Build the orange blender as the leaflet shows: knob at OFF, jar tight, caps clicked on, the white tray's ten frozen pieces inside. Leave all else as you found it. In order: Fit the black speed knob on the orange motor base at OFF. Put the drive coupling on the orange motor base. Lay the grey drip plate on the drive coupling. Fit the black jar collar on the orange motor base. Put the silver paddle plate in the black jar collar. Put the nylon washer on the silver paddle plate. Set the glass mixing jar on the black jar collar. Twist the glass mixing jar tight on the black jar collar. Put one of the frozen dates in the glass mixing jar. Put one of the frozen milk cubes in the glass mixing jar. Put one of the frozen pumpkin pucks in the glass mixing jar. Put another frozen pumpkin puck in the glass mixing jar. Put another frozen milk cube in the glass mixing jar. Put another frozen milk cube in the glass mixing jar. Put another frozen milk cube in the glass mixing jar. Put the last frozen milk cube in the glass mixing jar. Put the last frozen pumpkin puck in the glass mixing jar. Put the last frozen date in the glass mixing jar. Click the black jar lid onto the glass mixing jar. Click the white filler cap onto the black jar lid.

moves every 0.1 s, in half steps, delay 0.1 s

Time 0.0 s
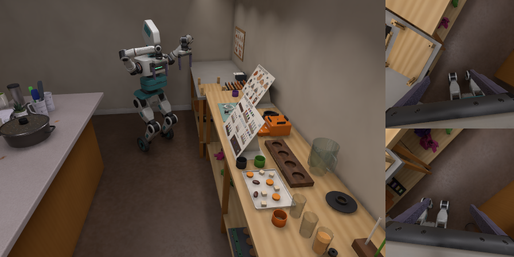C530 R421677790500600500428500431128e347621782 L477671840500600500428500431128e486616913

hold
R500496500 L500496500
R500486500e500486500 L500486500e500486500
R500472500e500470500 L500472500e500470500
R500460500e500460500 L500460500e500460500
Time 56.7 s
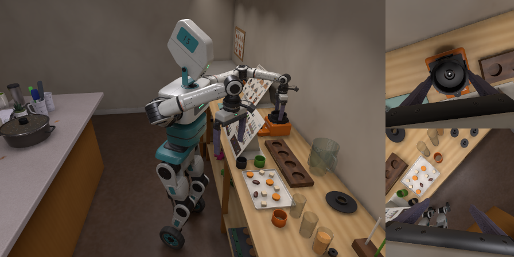C530 R530639454500600500422500438128e459598458 L643694622501600500492500400119e581627666

L500504500
L500500500
L500476500
L498454506500500500489
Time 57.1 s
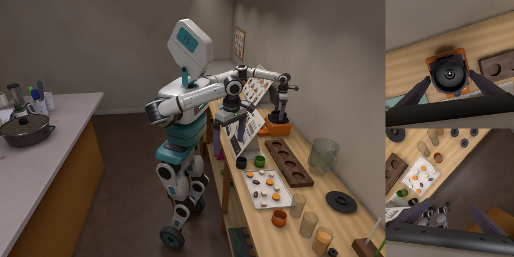C530 R530639455500600500422500438128e459598458 L643693622500600499492499400124e581627666

L485448533500492500500
L472454567501484503476
L467466590499478502500
L464480600500476500463
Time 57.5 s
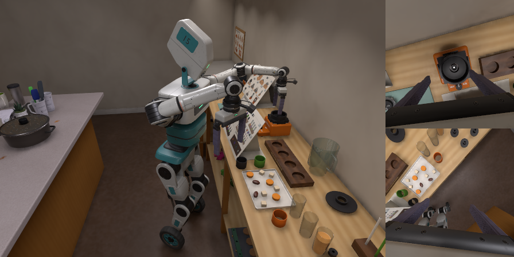C530 R530639454500600500422500438128e459598457 L640683629500600500498500400124e578625671

L461490601500476500500
L459496600502476501492
L459502600501476503500
L461508601499476502493
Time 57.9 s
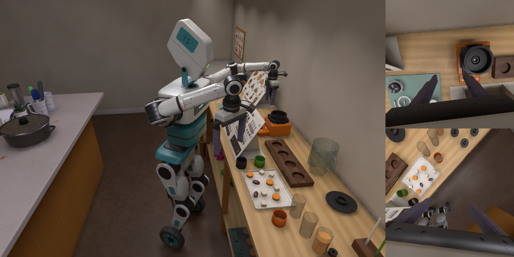C530 R530639455500600500422500438128e459598458 L633680648501600499514499401080e566629687

L462512599500476500500
L462516599502476501493
L462518599502476501500
L462518599500476500493
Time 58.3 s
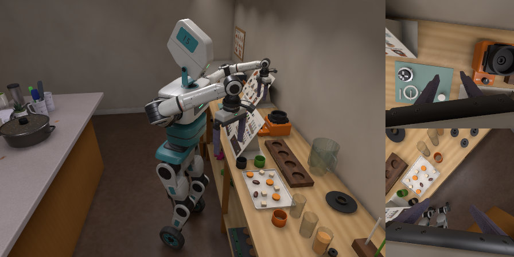C530 R530639455500600500422500438128e459598458 L624682670501600499532499405066e554636697

L462520599499476502500
L462520599501476503493e455532517
L462518599502476501500
L462518599502476501493
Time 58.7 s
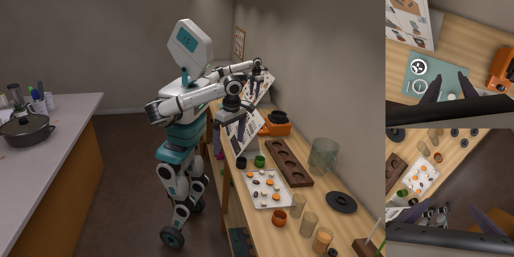C530 R530639455500600500422500438128e459598458 L614686695500600499551499414052e543642703

L460520598502478501500
L462520599502478501493e460496512
L462520599502476501500e465484512
L464520593502476501500e472486508
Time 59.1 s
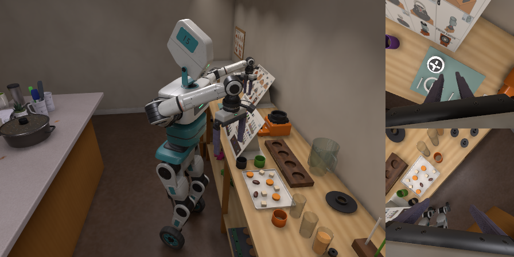C530 R530639455500600500422500438128e459598458 L606691717500600499565499424038e534645706

L478530562501484498500e484498505
L491538529e491506503
L497526510502498501500
hold
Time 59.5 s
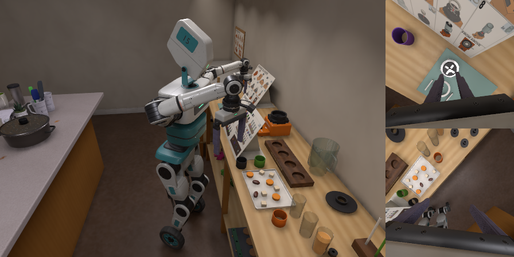C530 R530639455500600500422500438128e459598457 L600697731501600499574499432038e530644707

hold
L501500498
hold
hold
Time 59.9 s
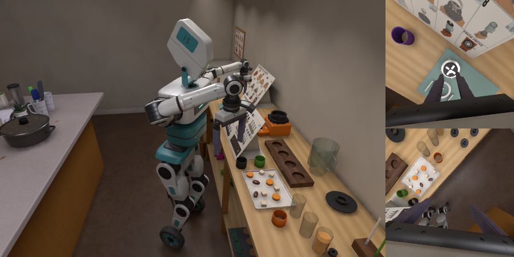C530 R530639454500600500422500438128e459598457 L600698731500600500574500433038e530644707

hold
L501516496
L500534494
L500552494
L499562496
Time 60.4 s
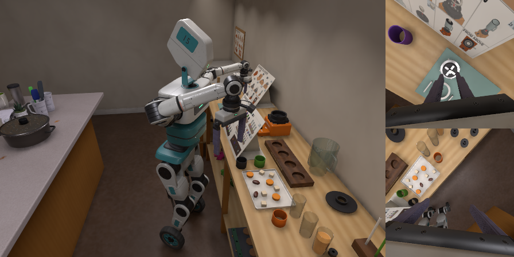C530 R530639454500600500422500438128e459598457 L600702730500600500574500433038e529645707

L499556497
L500540500
L500524500
L500516500500500500463
